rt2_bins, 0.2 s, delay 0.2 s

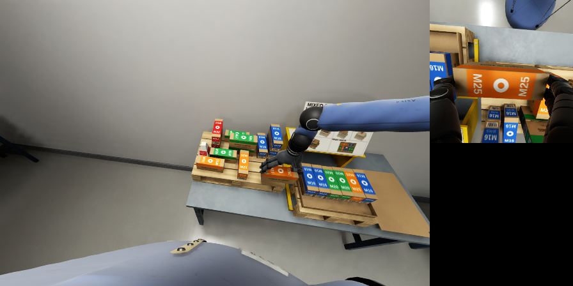R 602 -251 273, 0 0 -100, -6 100 0, 152, tips 0 -99 172, 15 97 173, -15 97 174. Base. Camera 134 8 994, 63 13 -77, 20 -98 -1

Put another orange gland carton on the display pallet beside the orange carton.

0 124 91 128 128 128 128 0 128 128 128 128 128 128 128 128 128 128 128 128
